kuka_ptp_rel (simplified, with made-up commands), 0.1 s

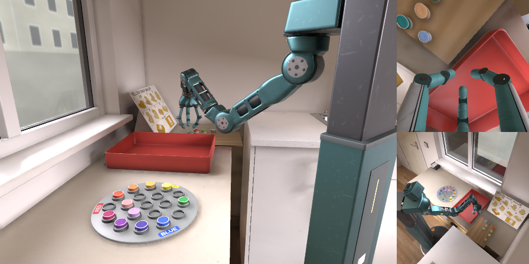R joints -15 46 91 -27 -104 -150, 599 94 937, 0 1 -100, -88 48 0, 36, tips 0 -27 153, 23 13 152, -23 13 152. Torso joints 584. Base. Camera -394 735 1239, 79 -55 -27, -58 -82 -1

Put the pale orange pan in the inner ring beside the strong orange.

PTP_REL {A1 1.96, A2 1.73, A3 -4.02, A4 -0.19, A5 2.14, A6 1.02}
GRIP(36.8)
